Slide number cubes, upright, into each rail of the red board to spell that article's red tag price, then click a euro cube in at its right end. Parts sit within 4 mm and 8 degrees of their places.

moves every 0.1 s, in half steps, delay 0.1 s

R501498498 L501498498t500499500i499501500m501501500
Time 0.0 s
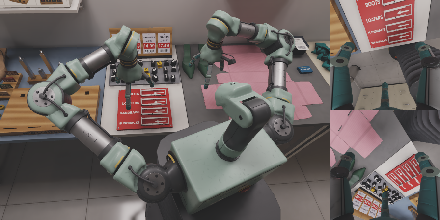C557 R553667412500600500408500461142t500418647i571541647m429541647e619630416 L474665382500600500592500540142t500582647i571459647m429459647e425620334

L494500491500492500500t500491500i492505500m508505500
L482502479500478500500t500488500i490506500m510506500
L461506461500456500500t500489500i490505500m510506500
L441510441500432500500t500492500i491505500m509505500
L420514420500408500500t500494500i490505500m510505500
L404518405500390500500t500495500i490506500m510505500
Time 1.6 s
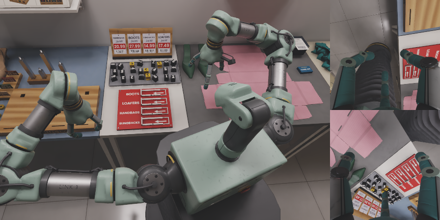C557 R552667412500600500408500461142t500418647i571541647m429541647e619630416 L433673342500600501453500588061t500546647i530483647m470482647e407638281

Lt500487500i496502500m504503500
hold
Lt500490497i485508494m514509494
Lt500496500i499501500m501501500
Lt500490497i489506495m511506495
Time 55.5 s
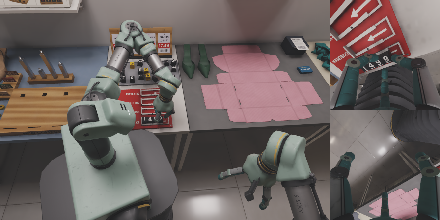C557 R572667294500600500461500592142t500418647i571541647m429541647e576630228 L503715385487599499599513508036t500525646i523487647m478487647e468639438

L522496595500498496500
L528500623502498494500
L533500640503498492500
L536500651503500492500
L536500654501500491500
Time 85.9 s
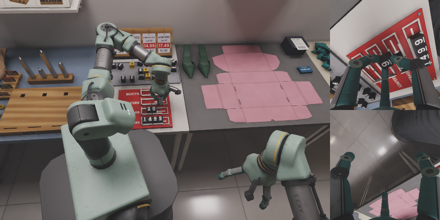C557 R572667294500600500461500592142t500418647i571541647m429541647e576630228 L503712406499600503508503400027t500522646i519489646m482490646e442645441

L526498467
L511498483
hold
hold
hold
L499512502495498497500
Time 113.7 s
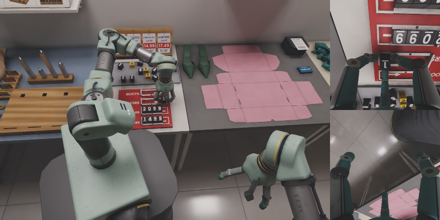C557 R572667294500600500461500592142t500418647i571541647m429541647e576630228 L507720415499600498419498441036t500525646i523487647m478487646e442652441

L500484500503442514500
L502490501506424520500
L502492501507426519500
L500498500506442516500
L498518499505464508500
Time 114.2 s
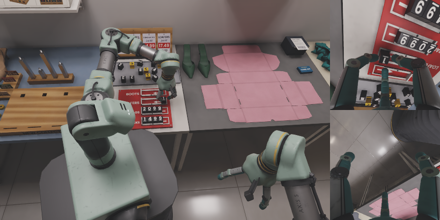C557 R572667294500600500461500592142t500418647i571541647m429541647e576630228 L507716415491600499444494417036t500525646i523487647m478487646e447651441

L497538498502482504500
L483538496
L469526497
L447508494
L431502493
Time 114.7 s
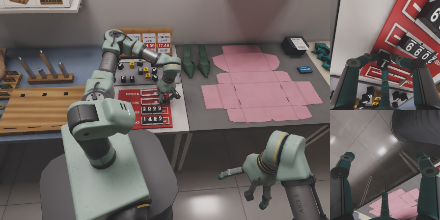C557 R572667294500600500461500592142t500418647i571541647m429541647e576630228 L506721415487599499458493409036t500525646i523487647m478487646e448653441

L424498492501500503500
L432498492
L454498494
L474498495
L489498498500500500500
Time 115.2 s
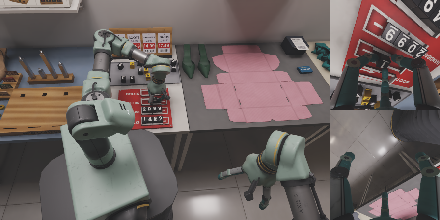C557 R572667294500600500461500592142t500418647i571541647m429541647e576630228 L494721414486599499458493409036t500525646i523487647m478487646e437653441

hold
hold
hold
L502488497
L506476499
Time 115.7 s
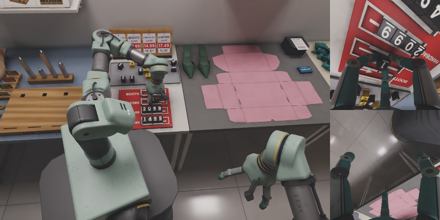C557 R572667294500600500461500592142t500418647i571541647m429541647e576630228 L492721414486599499458493409036t500525646i523487647m478487646e435653440

L508460498
L506452502
L503460518501494498500
L500474540502486497500
L497488579505472496500
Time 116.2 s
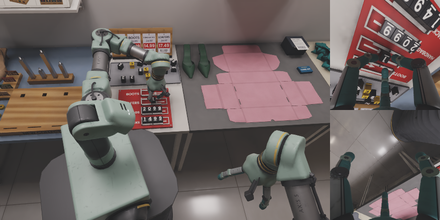C557 R572667294500600500461500592142t500418647i571541647m429541647e576630228 L493716415486599499458493409036t500525646i523487647m478487646e436652441

L497494612506460494500
L495498644507448493500
L494500665507440493500
L492502678508436491500
L492502683506434490500
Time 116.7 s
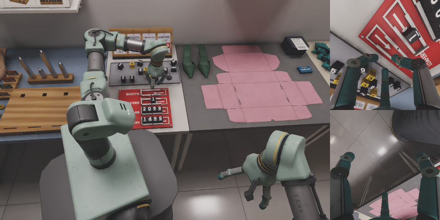C557 R572667294500600500461500592142t500418647i571541647m429541647e576630228 L493715439491600498487497401036t500525646i523487647m478487646e428652439

L493500685506434490500
Re501500503 L492500683506434490500e534496506
L495500668505440492500
L494500646505446492500
L495498611504458493500
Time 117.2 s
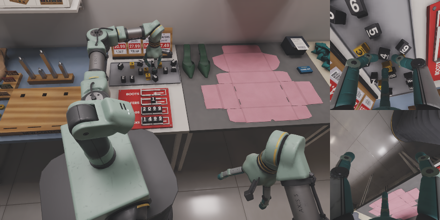C557 R572667294500600500461500592142t500418647i571541647m429541647e576630228 L492715471497600498526499403036t500525646i523487647m478487646e431652440

L497498579503470495500
L498496544
L499496521
hold
hold
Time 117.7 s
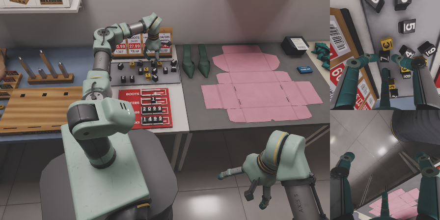C557 R572667294500600500461500592142t500418647i571541647m429541647e576630227 L491716487500600499545499411036t500525646i523487647m478487646e438652441

hold
L499514497502502501500
L499530497
L498538496
L498534496
L497520498
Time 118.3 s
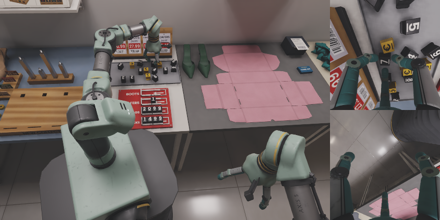C557 R572667294500600500461500592142t500418647i571541647m429541647e576630227 L491719487499600500544500410036t500525646i523487647m478487646e438653441

hold
L499502497501502498500
L499498497
hold
hold
